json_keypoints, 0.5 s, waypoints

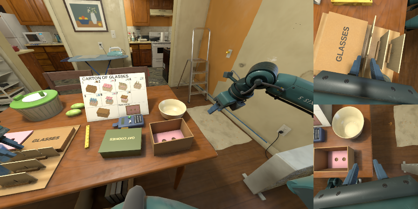R 439 -337 977, 41 9 -91, 22 -98 1, 44. L 464 549 846, 0 -41 -91, -100 -1 0, 27. Base. Head -9 36. Camera 116 -14 1274, 80 -13 -58, -16 -99 0
{"right": {"points": [389.7, -347.6, 1086.1, 431.6, -305.9, 976.9, 445.8, -368.2, 977.3]}, "left": {"points": [463.2, 598.5, 955.7, 439.9, 548.9, 846.3, 487.1, 549.2, 846.3]}, "base": [0.0, 0.0, 0.000], "head": [-0.165, 0.623]}

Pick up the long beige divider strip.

{"right": {"points": [389.8, -347.7, 1086.1, 431.7, -305.9, 976.9, 445.9, -368.2, 977.2]}, "left": {"points": [462.9, 596.0, 941.1, 439.6, 546.4, 831.7, 486.9, 546.7, 831.7]}, "base": [0.0, 0.2, 0.000]}
